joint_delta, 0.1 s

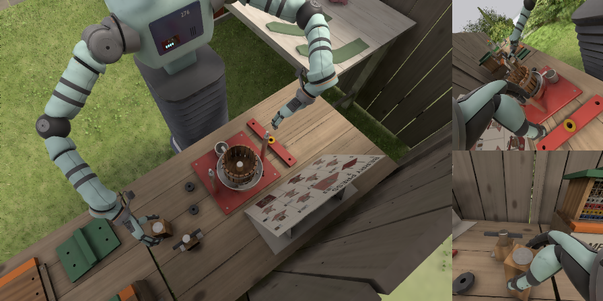R joints 23 68 -40 75 120 -24 14, 526 -424 96, 21 61 -76, 94 -33 0, 66, tips 13 0 105, 18 78 105, 3 79 105. L joints 63 51 -54 84 132 -84 -23, 489 145 220, -12 0 -99, -6 100 0, 58, tips 12 -4 105, 18 -75 105, 3 -75 105. Torso joints 329. Base. Camera 789 -261 966, -38 21 -90, 57 82 -5

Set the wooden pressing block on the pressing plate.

R500501499500499500501494t500504500i500495500m500495500 L500500500500500500500499t500500500i500500500m500500500 B500500500
